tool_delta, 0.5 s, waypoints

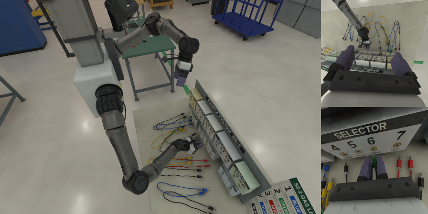R 197 947 490, 85 47 23, 26 0 -97, 15. L 63 509 640, -27 92 -29, -8 28 96, 94. Base. Camera 1033, -5 74 67, 100 6 0

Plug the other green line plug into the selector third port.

R506502514496501502485 L500500500 B500500500
